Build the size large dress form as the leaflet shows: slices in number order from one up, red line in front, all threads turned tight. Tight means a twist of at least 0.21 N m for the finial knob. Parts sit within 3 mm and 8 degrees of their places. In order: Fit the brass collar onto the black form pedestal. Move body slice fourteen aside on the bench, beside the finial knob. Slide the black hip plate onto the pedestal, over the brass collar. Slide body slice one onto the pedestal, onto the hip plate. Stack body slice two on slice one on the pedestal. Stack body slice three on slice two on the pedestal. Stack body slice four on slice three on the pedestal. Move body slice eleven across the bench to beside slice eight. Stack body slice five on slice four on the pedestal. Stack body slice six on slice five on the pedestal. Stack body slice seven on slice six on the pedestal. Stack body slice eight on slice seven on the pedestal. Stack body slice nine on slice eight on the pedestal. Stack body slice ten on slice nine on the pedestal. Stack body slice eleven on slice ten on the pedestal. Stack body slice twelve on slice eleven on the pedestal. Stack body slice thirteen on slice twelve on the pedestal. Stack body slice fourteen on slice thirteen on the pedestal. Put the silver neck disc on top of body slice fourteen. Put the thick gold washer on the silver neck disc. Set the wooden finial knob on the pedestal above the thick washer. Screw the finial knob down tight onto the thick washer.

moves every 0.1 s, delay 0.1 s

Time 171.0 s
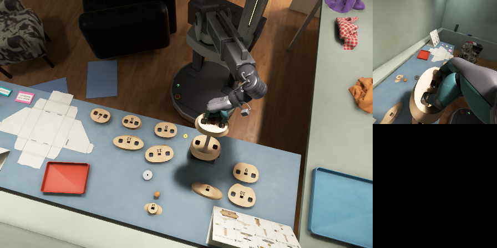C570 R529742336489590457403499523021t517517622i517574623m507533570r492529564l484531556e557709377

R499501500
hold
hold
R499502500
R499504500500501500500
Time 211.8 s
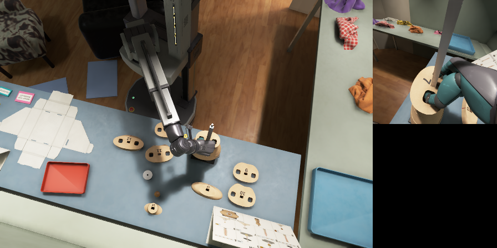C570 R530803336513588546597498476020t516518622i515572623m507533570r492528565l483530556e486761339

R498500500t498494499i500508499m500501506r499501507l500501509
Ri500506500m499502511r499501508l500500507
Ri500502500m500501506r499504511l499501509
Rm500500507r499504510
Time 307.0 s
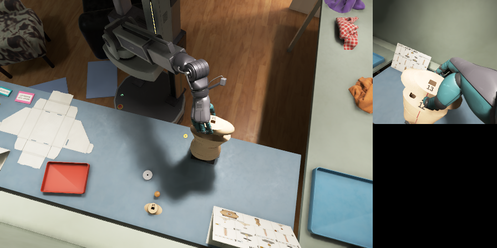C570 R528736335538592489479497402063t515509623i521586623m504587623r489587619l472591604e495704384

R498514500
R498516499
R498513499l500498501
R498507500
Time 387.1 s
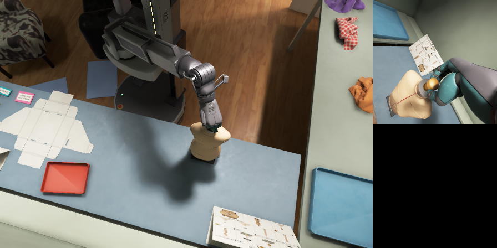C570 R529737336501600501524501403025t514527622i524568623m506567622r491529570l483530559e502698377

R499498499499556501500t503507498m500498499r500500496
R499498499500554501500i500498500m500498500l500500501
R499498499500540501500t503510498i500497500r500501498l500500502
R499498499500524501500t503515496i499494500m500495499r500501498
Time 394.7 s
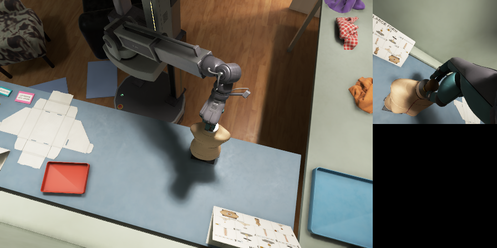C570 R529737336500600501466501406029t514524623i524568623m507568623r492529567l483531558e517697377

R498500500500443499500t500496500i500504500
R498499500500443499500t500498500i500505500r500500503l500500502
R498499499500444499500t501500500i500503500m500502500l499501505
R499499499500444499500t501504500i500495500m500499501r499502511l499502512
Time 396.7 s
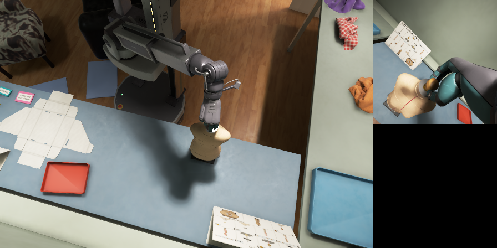C570 R529737336501600500483501401025t514527622i525567623m506566622r492529568l484530559e512698379

R499498499500541501500t501502500i500499500m500500499r500500501l500500501
R499499499500523501500t500501500i501501500
R498499500500505501500t500500499m500501500
R498499499500488501500i500502499m500501500
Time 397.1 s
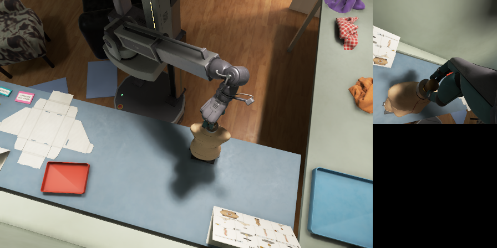C570 R529737336501600499431500428027t513525622i525567623m506567622r492528568l483530559e526697373

R498500499501469500500t501500499m500502500
R498500499501453500500t501498500i500504500m500503500
R498499500500445500500t500496500i500504500m500504500
R498499500500443500500
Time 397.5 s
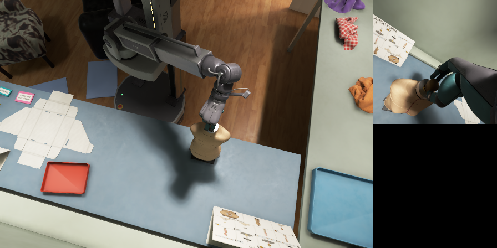C570 R529737336500600501465501406031t514524622i525569623m506569622r492528568l483530559e517697377

R498500500500444499500t500499500i500502500r500501503l500500502
R498499499500444499500i499501500l500501505
R498499499500444499500t501501500m500501500l500500505
R499499499501444499500t501502501i499497500m500500501r499502507l499502510
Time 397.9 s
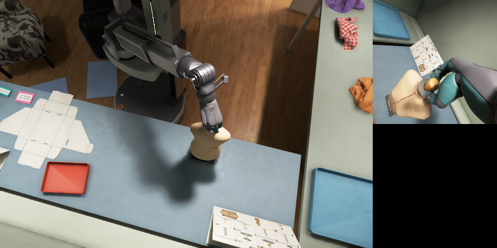C570 R529737336499600500546501411036t514521622i525573623m506572622r492529570l483530561e498698375

R499499499501444499500t501505501i500495500m500497501
R499499499501447499500
R498499499501460498500t501504499i500497500m500498500
R498499499501476498500t501514496i499492499m500493498r500500497l501500499
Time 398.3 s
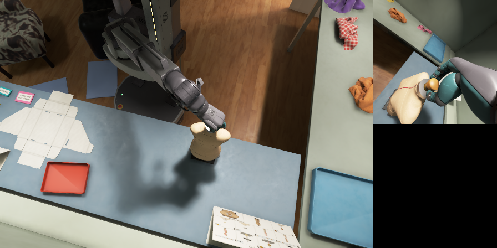C570 R529737336499600500596501472030t515525623i524569623m506570623r491531578l482532570e488697359

R498499500501495499500t501520494i499489498m500491497r501499496l502499496
R499499500501512500500t501516495m500493497
R499499500500532500500t501513496i499491498m500495498r500499496l502499496
R498499500500547500500t502506498i499495499m500498499r500499496l501499496
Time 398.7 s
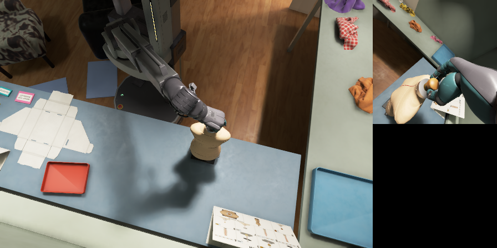C570 R529737336500600500599500483025t514527622i524567623m507567622r492530575l483531566e488698355

R498499500500554499500m500499500r500499496l501499496
R498499500499556499500t502505499i499496499m500499500r500499496l500500498
R498499500499557500500r500499496l500501499
R498498500499557500500t503507499i499495499r500500497
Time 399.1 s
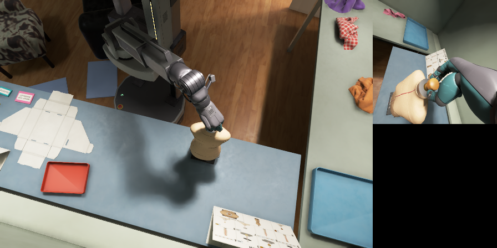C570 R529737336500600501561501421026t514527622i524568623m507568622r492529571l484530562e494698372

R498498499499556500500t503508498i499494499m499497499r500500497l500501499
R499498499499556501500t503509498r500500497l501500499
R499499500500556501500r500500496l501500498
R499499500500554501500t503508498m500499500l501500499
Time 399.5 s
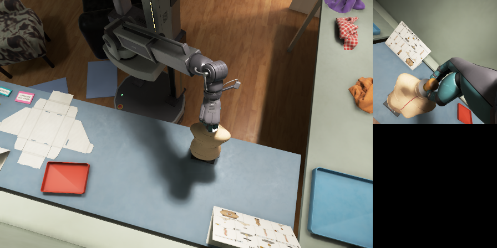C570 R529737336501600500483501401026t515526622i524567623m506567622r492529569l483531560e512698378

R499498499500541501500t503507498i499495499
R499499499500525501500t503506498i499496499m501500500r499500499l500500502
R498499499500512501500t503505499r499500500l500500503
Ri499497500r500501501l500500504
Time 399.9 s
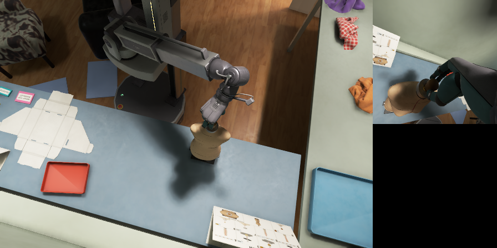C570 R529737336501600500430500428026t515526622i524567623m506567622r492529567l483531559e527697373

Rt502509498i499495500m500498500
Rt503513497i498493499m499496499r500500497l501500500
R498499499500499500500t502509498i499495499m500498499r500500497
R498499499500493499500t501503500i500499500m500500499r500500499l500500499
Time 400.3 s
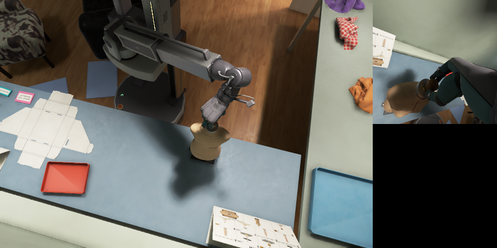C570 R529737336500600500428500431026t515526622i524567623m506567623r492530569l483531561e528697372

R498499499500484499500t500499500i501501500m501501500r500500501l500500501
R498500499500468500500t500499500m500501500
R498500499500453500500t499499500i500501500m500502501
R498500500500446500500t499499499i500502499m500502500
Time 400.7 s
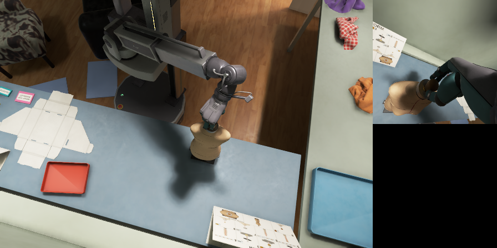C570 R529737336500600500448500414029t516524623i525567623m507568622r492529568l483531561e522697376

R498499500500444500500t500497499i500504500m500504500
R498499500500444500500i500504500
R498499500500444499500t500498500i500504500r499500503l500500502
R498499500500444499500m500502500r499501504l500500505
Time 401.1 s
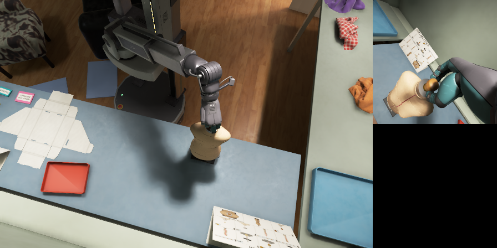C570 R529737336499600501526501403034t515522622i524571623m507571622r492529569l483531561e502698377

R499499499501444499500t500502501i499496500m500500501r499502509l500502510
R499500499501444499500t500506500m500496501l500502508
R499499499501447499500
R498499499501459498500t500505499i500497500m500498500
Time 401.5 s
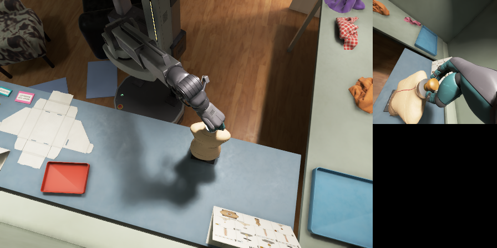C570 R529737336498600500589501454033t515523622i524569623m507571623r491531577l482532569e489698363

R498499499501477499500t501513497i499492499m499495498r500499496l501500498
R498500500501496499500t501519494i499489498m499492497l501499496
R499500500501512499500t501515495i499490497m500494497l502499496
R498499500501531500500t501513496i499491498m500496499r500499496l502499496
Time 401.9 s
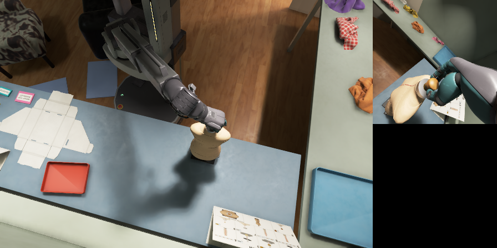C570 R529737335500600500599500489025t516527622i524568623m506567622r491531576l482532568e488698354

R498499500500547500500t502509498i499493499m500498500r500499496l502500496
R498499500499554500500t502510498i499492499m500497500r500499496l501499496
R498499500499556500500t503511497r500499496l501499496
R499499500499556500500t503508498i499493499m500497499r500499496l500499496
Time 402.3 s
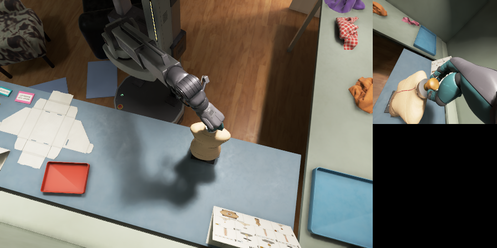C570 R529737336500600501576501435025t514527622i524568623m506567623r492530572l484531563e491698368

R499499500499557500500t503506499i498495499m500499499r500499496l500500498
R499499500499557500500t503505499r500500496l500501500
R499499499499556500500t503504499i499496499m500501500r500501498l500501503
R499499499499555500500t502503499r500501501l500501505
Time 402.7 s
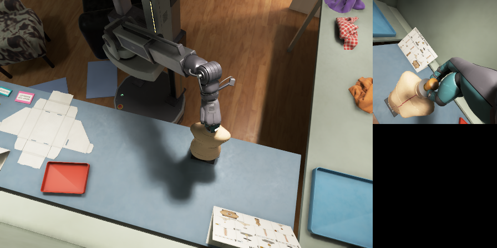C570 R529737336501600501503501400026t514527622i524568623m506567622r492529568l483530559e507698378

R499499500500554501500t501503500i500498500l500500502
R499498500500540501500t500502500i499500500r500499500l500500499
R499498499500524501500t500501500i500501500r500499498
R498499499500505501500t500500499
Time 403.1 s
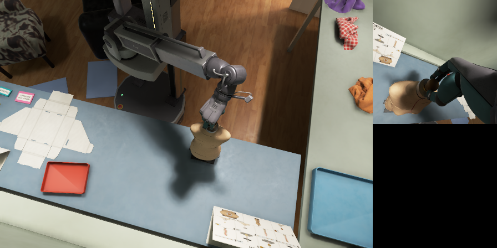C570 R529737336501600500436500423028t514525622i524568623m506568623r492530570l483531561e525697374

R498500499500488501500i500501500m500501500
R497500500501469500500t500499500i500502500
R497500500501453500500t500497500i500504500m500504500
R498499499500446500500t500496500i500504500
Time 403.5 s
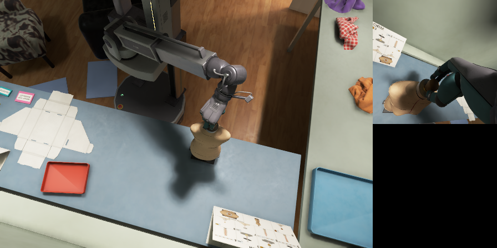C570 R529737336500600500448500414030t514524622i524569623m506569623r492529569l483531560e522697376

R499499499500444500500i500503500m500502500
R499499499500444499500t500499500i500502500m500501500r500501503l500500504
R498499500500444499500m500501500r500502505l500500505
R498499500500444499500t501501500r500502505l500500504
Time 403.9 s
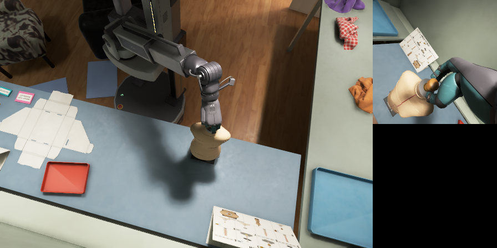C570 R529737336499600501527501404037t514521622i524573623m506572623r492529569l483531560e502698377

R498499499500444499500t501503500i500496500m500499500r499502507l499502508
R498499499501444498500t501506500i500494500m500496500
R499499499501446499500t500505500
R499498499501460499500t500504499i500496499m500498499
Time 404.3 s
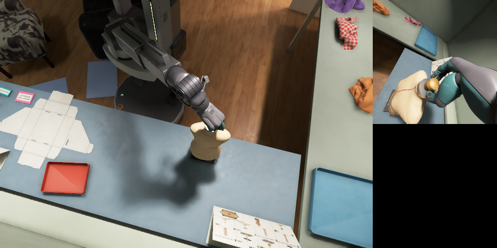C570 R529737336499600500589501454032t515524622i524570623m506571623r491531577l482532568e489698363

R499499499501476499500t501513496i499491498m500494498r500499497l501500499
R498499499501495499500t502523492i498487497m500490497r500499496l502499496
R498499499501511499500t502527489i498485496m500488496
R498499500500531499500t502527489i498484496r500499496l502499496
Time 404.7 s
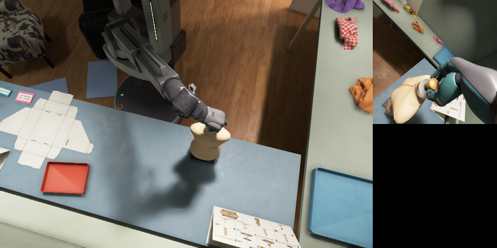C570 R529737336500600500599500489025t516527621i524567623m506567622r491531577l482532568e488698354

R498499500500548500500t502522492i498487497m499492497r500499496l501499496
R498499500500555500500t502515495i498491498m499495498r500499496
R498499499499556500500t503513496i498492498m500495498r500499496l501499496
R498499499499556500500t503510497i498493499m500497499r500499496l501500496
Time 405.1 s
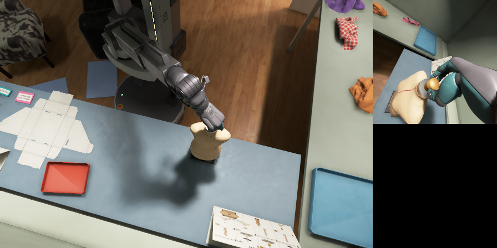C570 R529737336500600501576501435024t514528621i524567623m506567622r491530573l483531563e491698368

R498499499499556500500t503508498i499494499m500498499r500499496
R498499499499556500500t502507498r500499496l500500498
R498498499499556501500i499495499m500499500r500500496l500500498
R499499499500555501500r500500496
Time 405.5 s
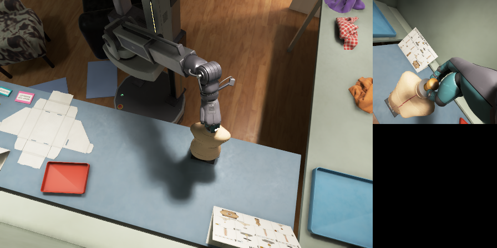C570 R529737336501600501503501400026t515527622i524567623m506567622r491529569l484530559e507698378

R499499500500554501500t502511497i498494499m500498500r500500496l500501499
R499498500500541501500t503512496m500498499r500500496
R499499499500525501500t503514497i499492499m500496499
R498499499500512501500t503513497
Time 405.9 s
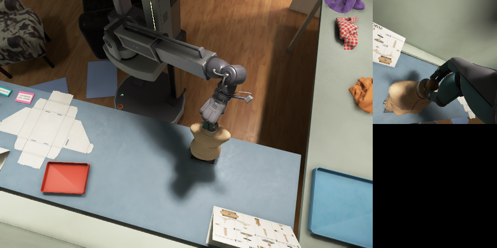C570 R529737336501600500436500423025t514527621i524567623m506567622r492529565l483531556e525697374

Rt503512497m500497499
Rt503509498i499494499m500498500
Rt503504499i499496499m500501500r500501499l501500502
R498499499500499500500t502503499i499497499r500501500l500500502
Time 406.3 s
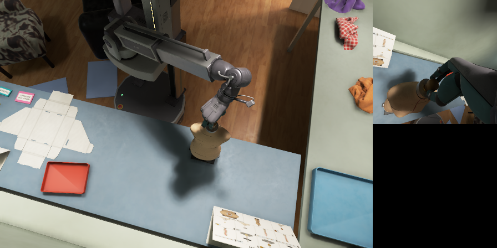C570 R529737336500600499428500431025t514526622i524567623m506566622r492529565l483531556e528697373

R498499499500493500500t501501500i500499500m500500499r500501500l500500501
R498499499500484500500t500501500i501500500m500499500r500499499l500500499
R498499499501468500500t500501500i500501500m500501500r500499499l500500499
R498500500501453500500t499500500i500501500
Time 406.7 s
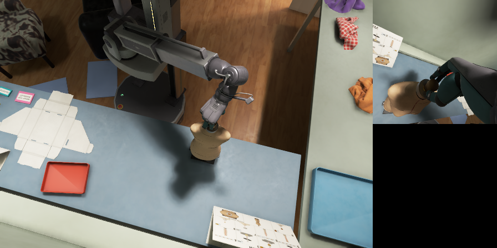C570 R529737336500600500441500419028t515524622i525567623m506567622r492529565l483531556e525697374

R498500500500446500500i500502500m500502500
R498499500500444499500t499498499i500503500m500503500
R498499499500443499500t500496499i500504500m500503500
R498500500500444499500m500502500r500500501l500500501
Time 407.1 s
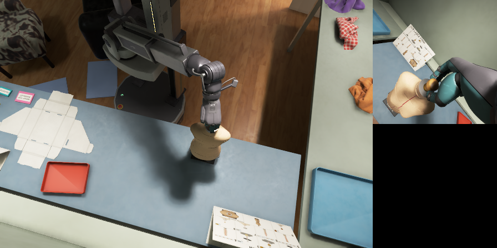C570 R529737336499600501516501401031t514523622i524570623m506570622r492529565l483531556e507698378

R498500500500444499500t500499500i500504499m500502500r500501505l500499505
R498499499501444499500t501502501i499496500m501500501r499503513l499501515
R499499499501444499500t501505501m501497501
R499499499501446499500t501505500
